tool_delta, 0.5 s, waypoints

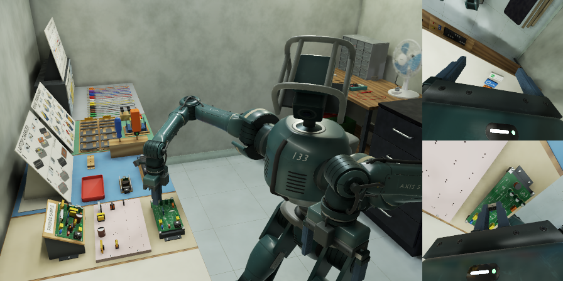R -196 795 1166, -1 100 0, 32 0 95, 17. L 238 549 575, 0 100 0, 56 0 -83, 110. Base. Camera 865, 0 43 90, 100 0 0

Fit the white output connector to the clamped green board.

R496573509499500598492 L500500500 B500500500
